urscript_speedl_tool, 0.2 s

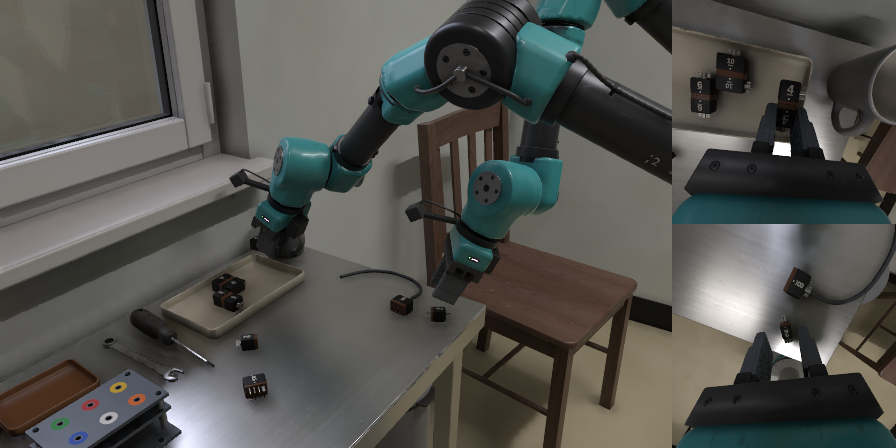R 163 487 826, -40 91 7, 11 -3 99, 34. L -136 474 978, -35 90 25, 58 -1 82, 20. Camera 1313, -1 41 91, 100 3 0

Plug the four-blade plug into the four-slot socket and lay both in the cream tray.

speedl(in_tool([-0.021, -0.005, 0.002, 0.12, 0.06, -0.14]), a=5) # right
rq_move(163) # right
speedl(in_tool([0.000, 0.000, 0.000, 0.00, 0.00, 0.00]), a=5) # left
rq_move(255) # left
